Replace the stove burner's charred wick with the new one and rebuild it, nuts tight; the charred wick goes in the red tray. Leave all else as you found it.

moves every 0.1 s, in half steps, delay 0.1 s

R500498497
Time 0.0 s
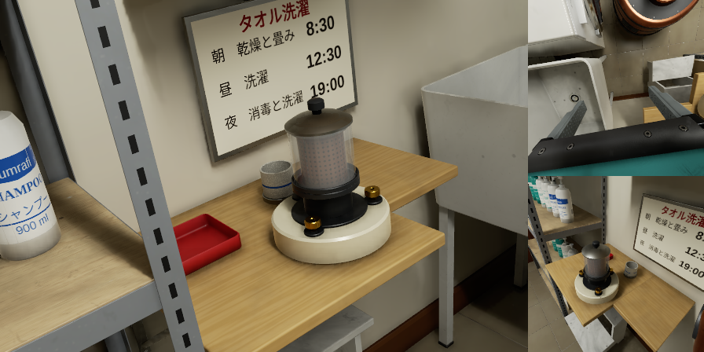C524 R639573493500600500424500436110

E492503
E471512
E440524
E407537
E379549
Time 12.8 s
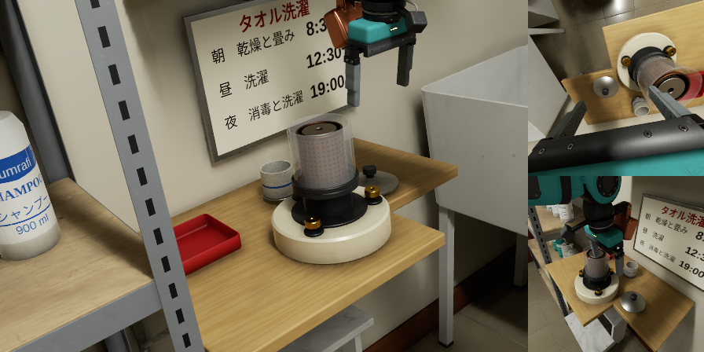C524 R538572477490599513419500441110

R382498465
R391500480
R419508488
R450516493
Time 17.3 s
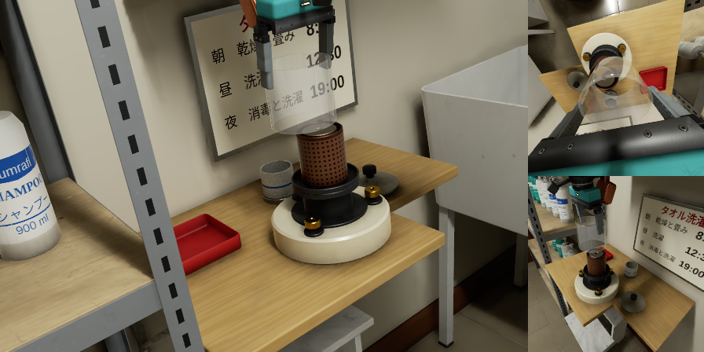C524 R504556464491599513419500441108

R405514433
R419540441
R432568450
R440592456
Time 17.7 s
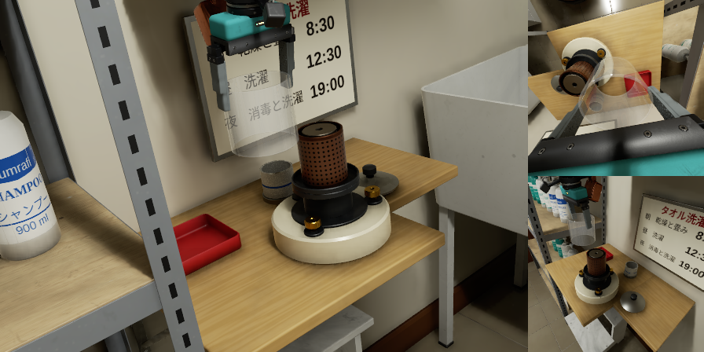C524 R488560453491599513419501441108

R442602457
R441608455
R441610455
R440610456
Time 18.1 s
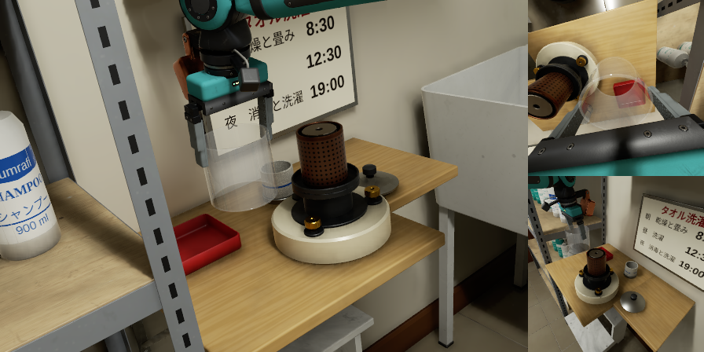C524 R477579445491599513419500441108

R442608458
R445604460
R448598462
R462578470
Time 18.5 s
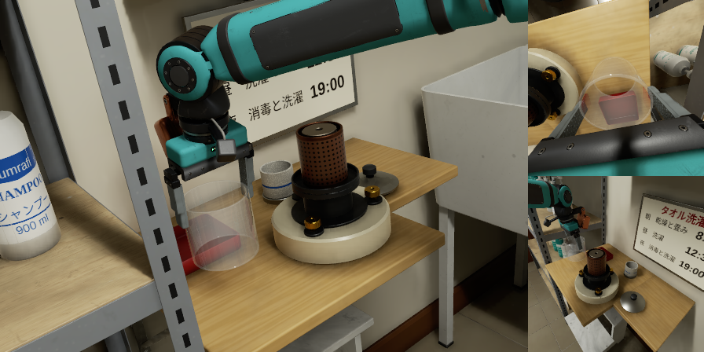C524 R467598438491599513419500441108

R477556481
R491530491
R500510497
hold
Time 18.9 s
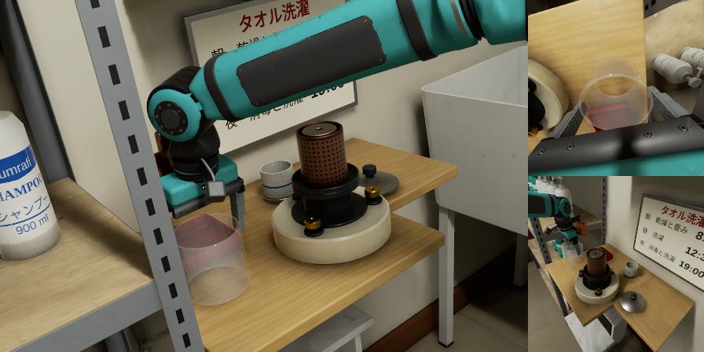C524 R462608435491599513419500441108

hold
R503502500
R503510500
R503516500498500499500
R503514500
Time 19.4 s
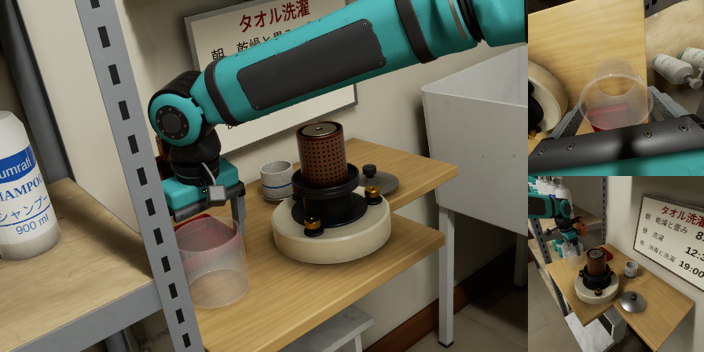C524 R463610435491599513419500441108

R503508500
R503504500500500500510
hold
hold
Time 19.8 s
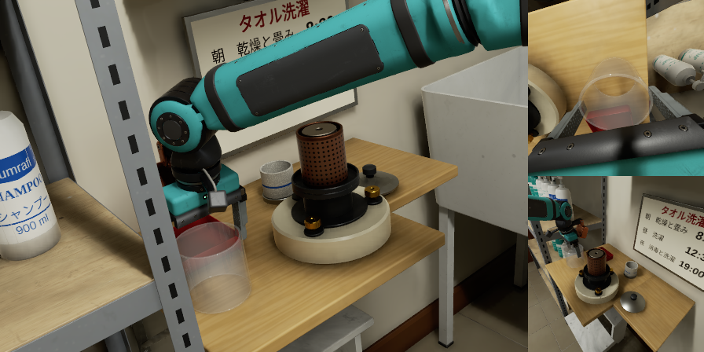C524 R463612435491599512419500441110

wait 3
R503480500
R504460501
R509432504
R517414510
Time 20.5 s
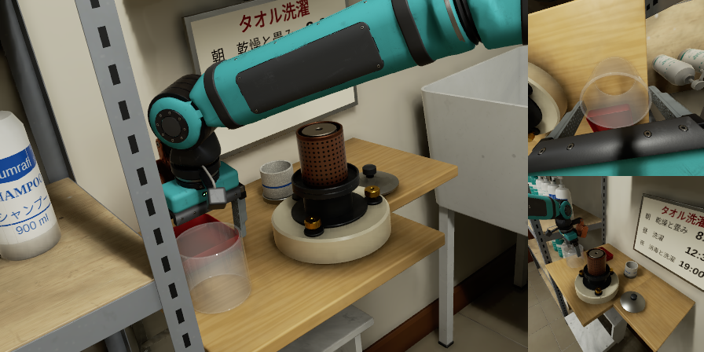C524 R463611435491599512419500441110

R538406526
R560408539
R579414551
R585418557500500500488
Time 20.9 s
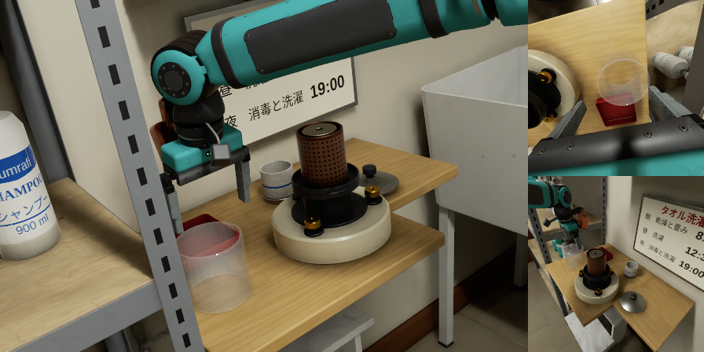C524 R466597438491599512419500441110

R586418558
R588422559
R594432561
R600448566
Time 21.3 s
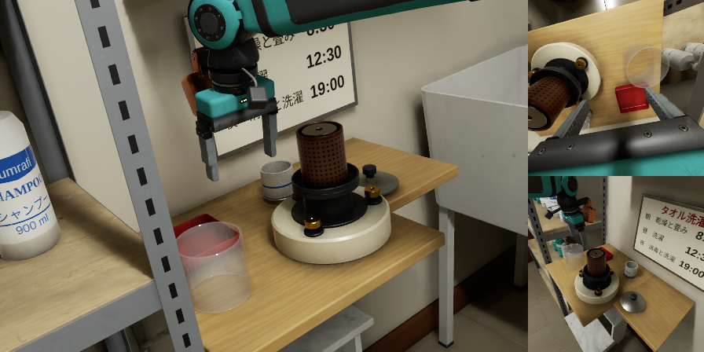C524 R482581449491599512419500441098

R605468570
R607484571
R599494565502500501500
R586498555
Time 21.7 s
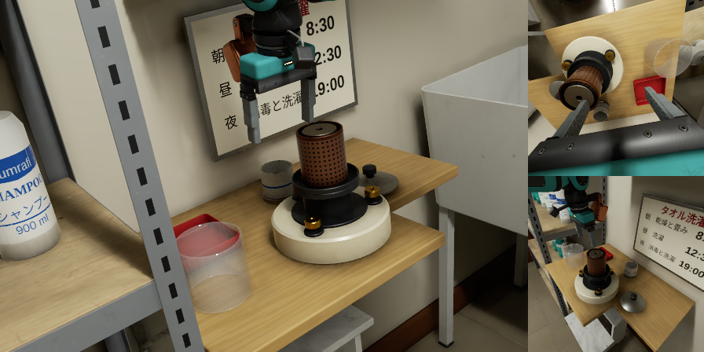C524 R500575460491599512419500441098

R563506539
R539514524
R519514511
R508506503
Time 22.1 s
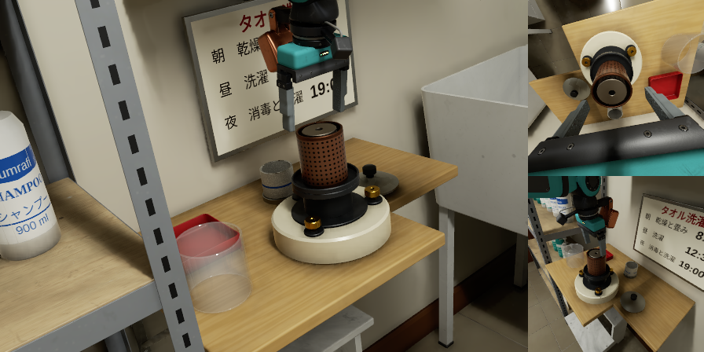C524 R511575468490599512419499441098

hold
hold
hold
hold
R500510500
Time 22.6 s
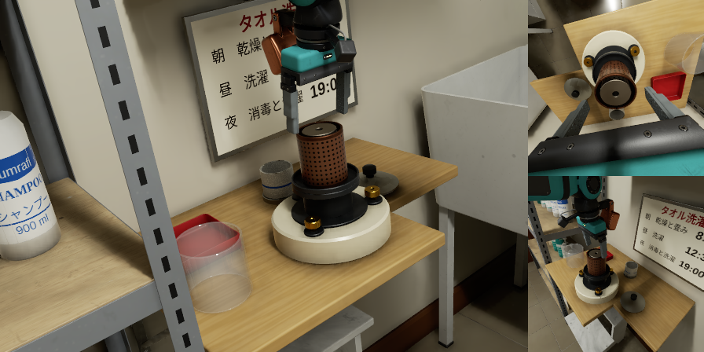C524 R512577469490599512419500441098

R500524500
R500536500
R501540498
R501534498
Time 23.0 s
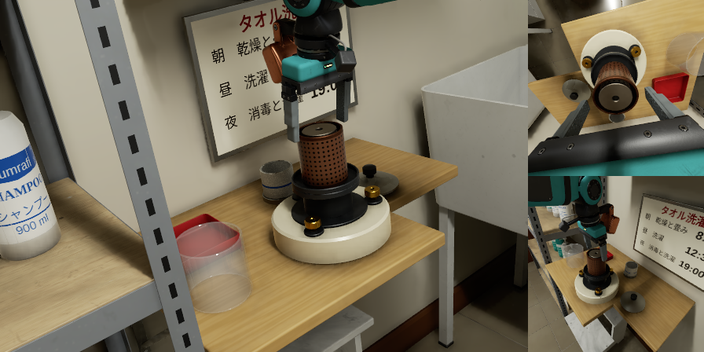C524 R512581469491599512419500441098

R504528498
R503514500
hold
R501500498
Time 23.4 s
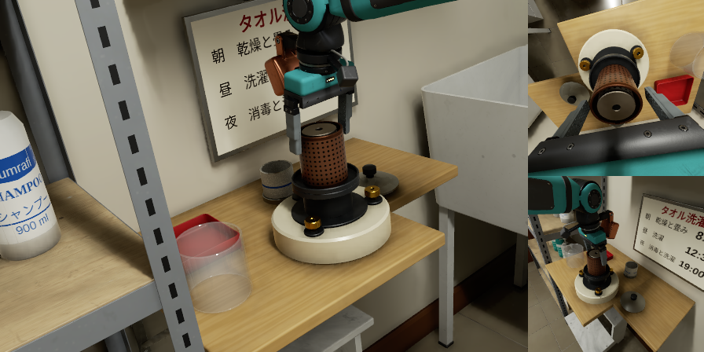C524 R512586469490599512419500441098

R501498498500502500469
R501498498
hold
hold
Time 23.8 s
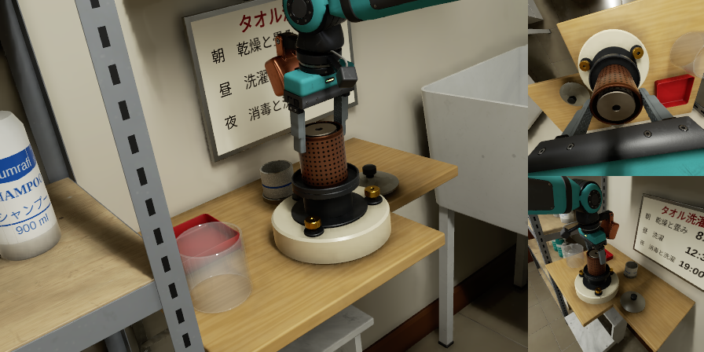C524 R512586469491599512419500441078

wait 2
R501480498
R501456498
R501422498
R501394498
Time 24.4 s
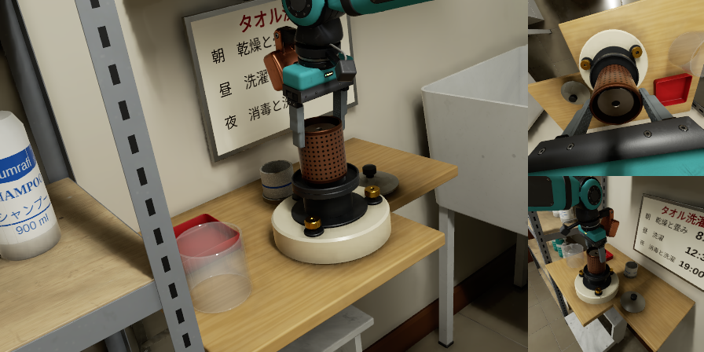C524 R512582469491599512419500442078

R501382498
R500382493
R490408476
R478436452
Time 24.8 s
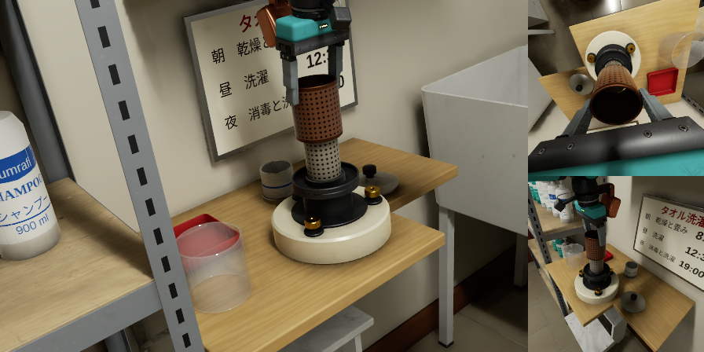C524 R512563469491599513419500442078

R463468424
R453492404
R454522403
R460552415
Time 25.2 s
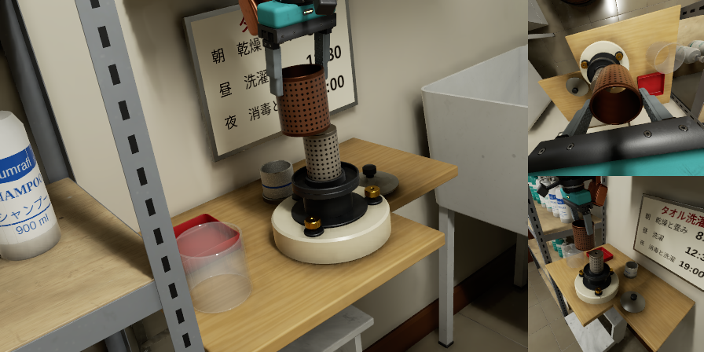C524 R505558456491599513419500442078

R469582431
R474602440
R475614445
R475620445
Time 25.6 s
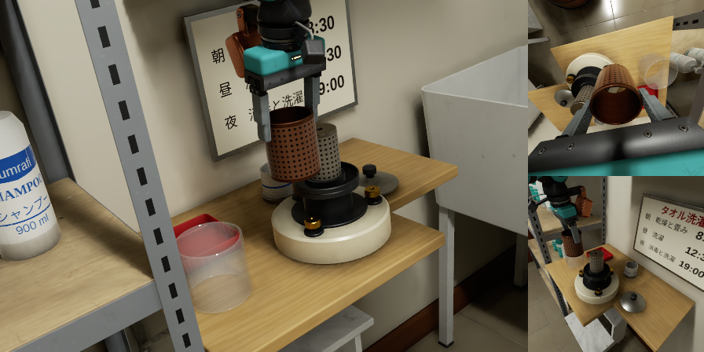C524 R499573444491599513419500442078

R475620445
R475620445
R477616446
R479608450
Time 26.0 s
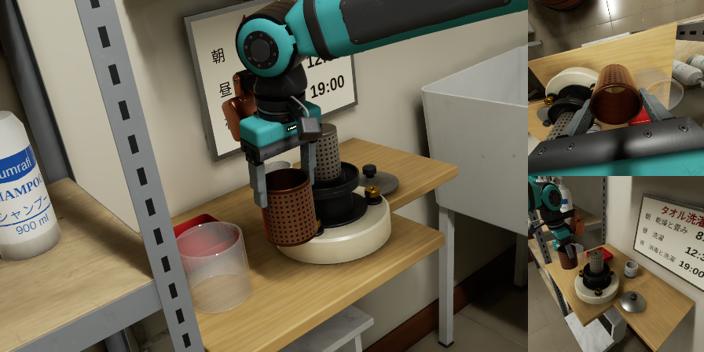C524 R495594434491599513419500442078

R485586462
R492560477
R498532489
R501512496
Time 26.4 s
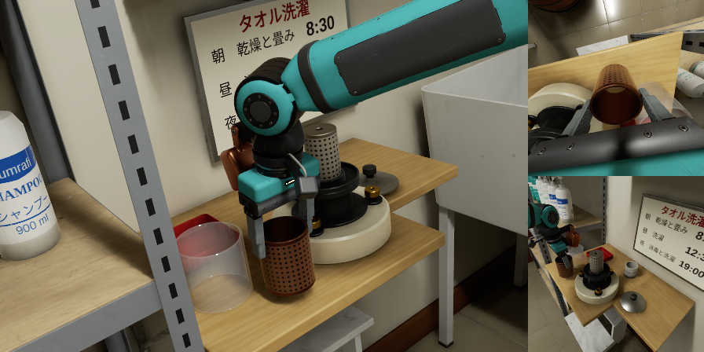C524 R492609429491599513419500442078

hold
hold
hold
R503504500
R503512500
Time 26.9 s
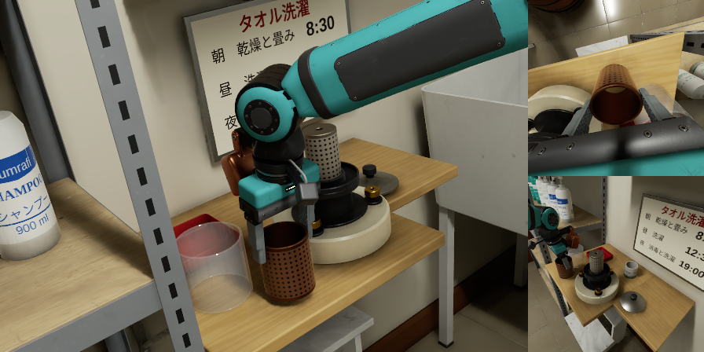C524 R492610428491599513419500442078

R503518500
R503516500
R501510498
R501504498500500500520
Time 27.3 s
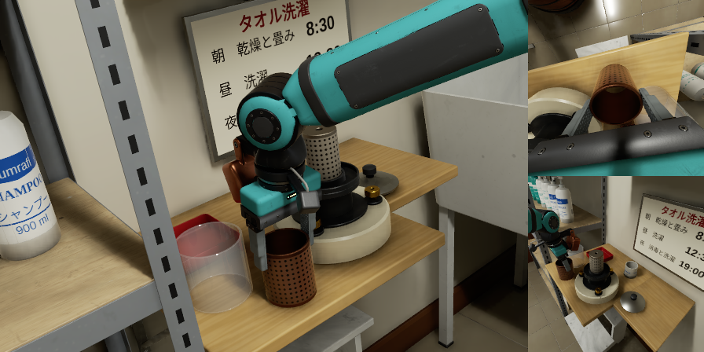C524 R492613428491599512419500442078

hold
hold
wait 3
R502478501
R503456502
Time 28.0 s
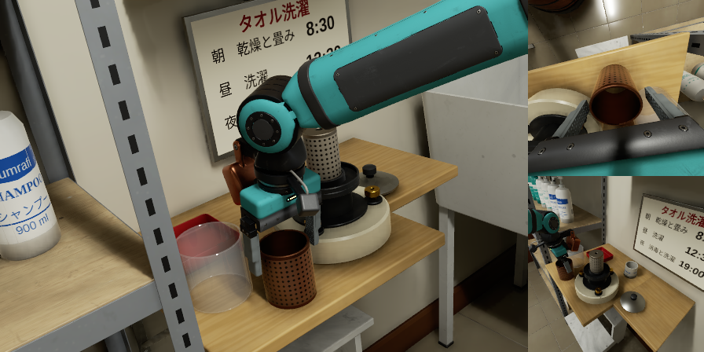C524 R492614428491599512419500442098

R507424510
R515402521
R524392542
R533390561
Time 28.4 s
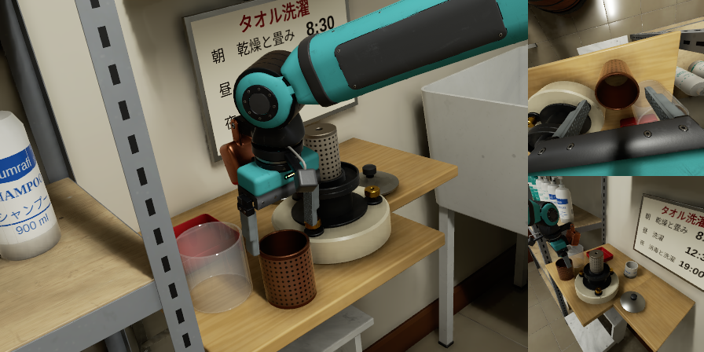C524 R492606429491599512419500442098

R538392574
R541394576500500500480
R539404575
R541420574
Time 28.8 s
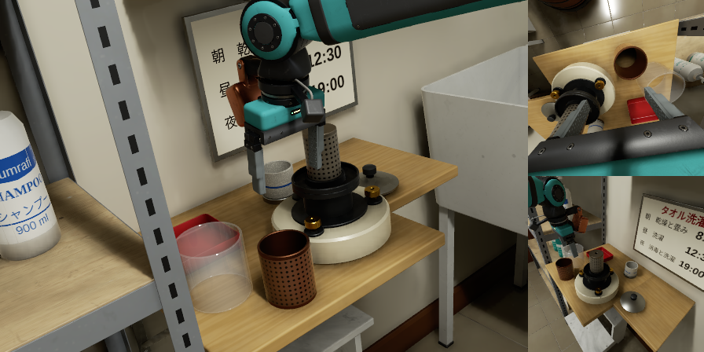C524 R498585441491599512419500442086

R544448583
R548472591
R550490595
R549498589
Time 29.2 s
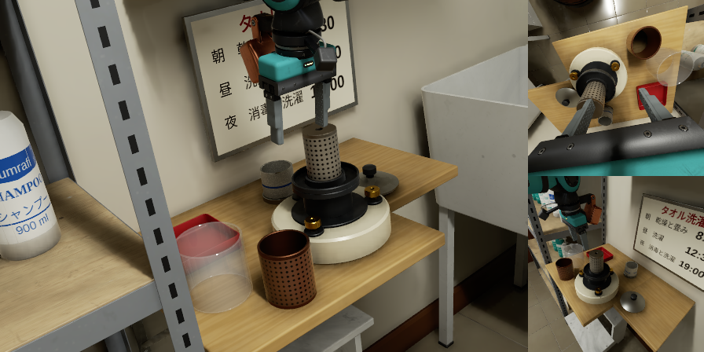C524 R505575455491599512419499442078

R538508567
R524516542
R512514521
hold
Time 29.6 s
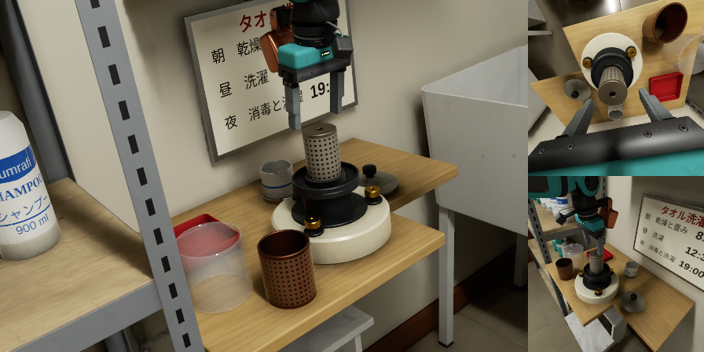C524 R512576468491599512419499442078

hold
hold
hold
R501510498
R500522497
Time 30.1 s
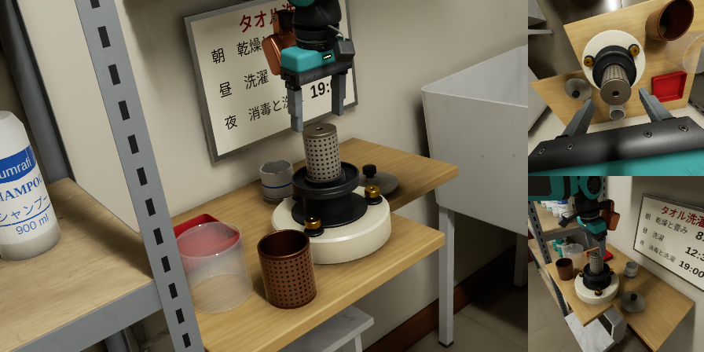C524 R512577469491599512419500442078

R500536497
R501540498
R501536498
R504528498
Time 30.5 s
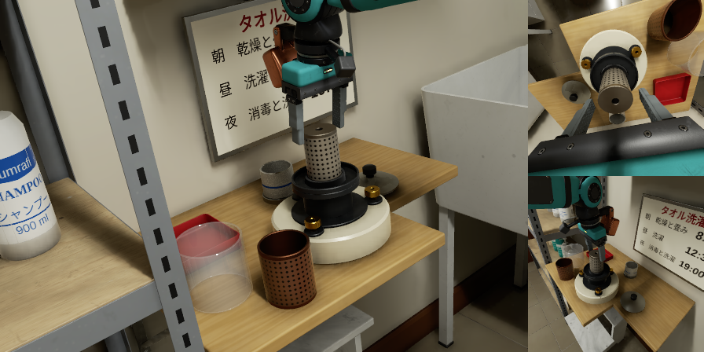C524 R512583469491599512419500442078

R502516497
hold
hold
hold
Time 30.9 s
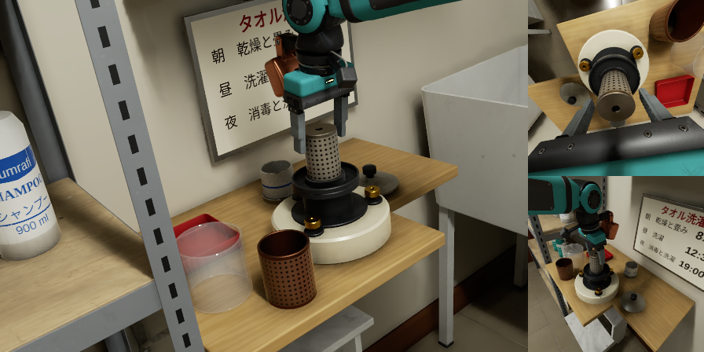C524 R512586469491599512419500442078

R503498500500498500467
hold
hold
hold
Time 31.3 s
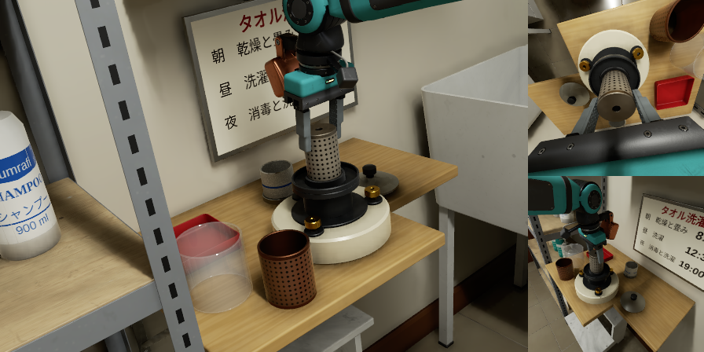C524 R512587469491599512419500441057

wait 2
R501480498
R501460498
R496442495
R488438489
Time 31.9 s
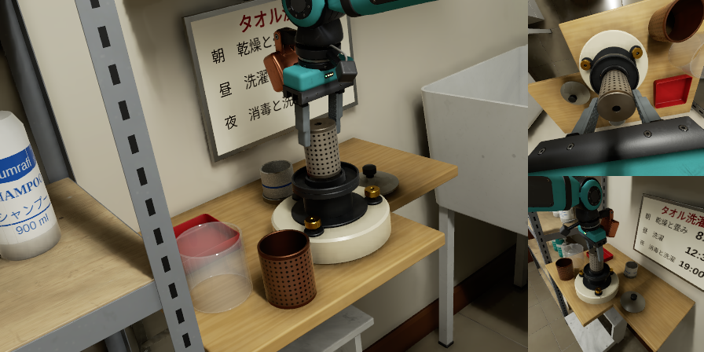C524 R512584469491599512419500441057

R466454472
R440476456
R415504447
R399522448
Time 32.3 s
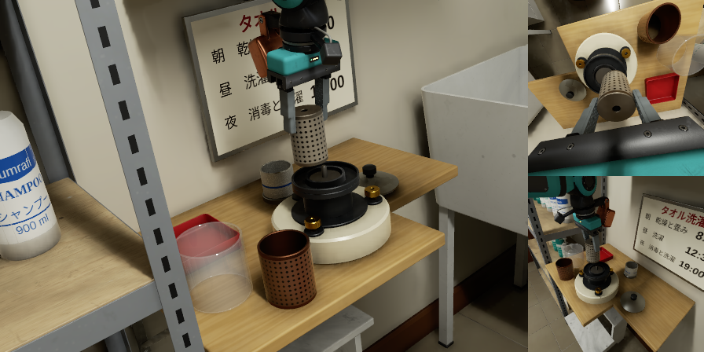C524 R505576464491599512419500441057

R397538464
R403548486
R416560520
R427568548
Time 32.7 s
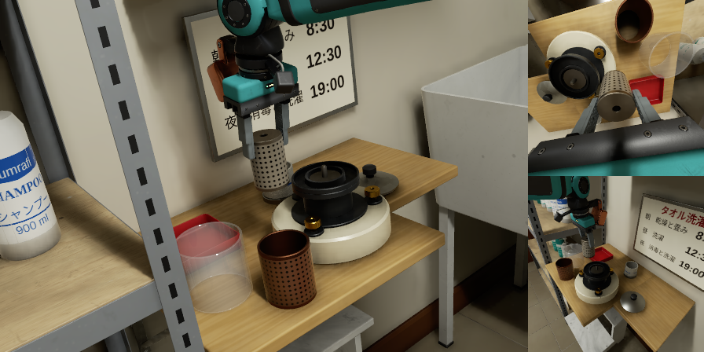C524 R490582459491599512419500441057

R445572579
R460568595
R474560600
R481554593
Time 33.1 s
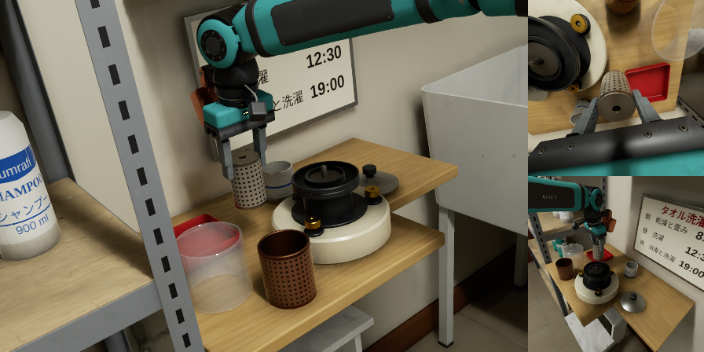C524 R478596472491599512419500441057

R488556571
R494560545
R501556523
R502546511
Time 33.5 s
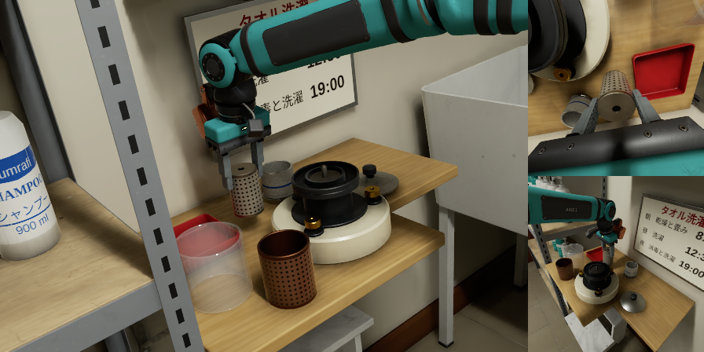C524 R475606484491599512419500441057

R502530504
hold
hold
hold
